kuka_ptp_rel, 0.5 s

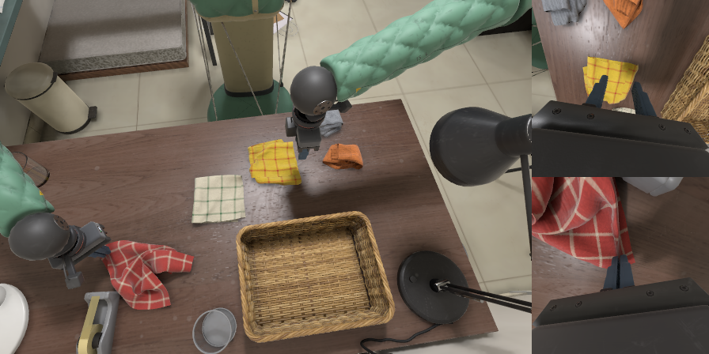R joints 93 50 -114 85 -86 69 1, 861 -406 27, 0 0 -100, 55 -84 0, 2. L joints 102 43 -112 119 91 -73 -15, 659 129 132, 0 0 -100, 100 0 0, 43. Torso joints 595. Base. Camera 997 16 740, -40 2 -92, 9 100 -1

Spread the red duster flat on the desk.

R: PTP_REL {A1 1.31, A2 1.99, A3 -1.70, A4 2.21, A5 0.01, A6 -0.80, A7 2.85}
R: GRIP(0.3)
L: PTP_REL {A1 0.06, A2 0.05, A3 0.05, A4 -0.02, A5 0.11, A6 -0.05, A7 -0.09}
SET_torso({t1 -1.3})
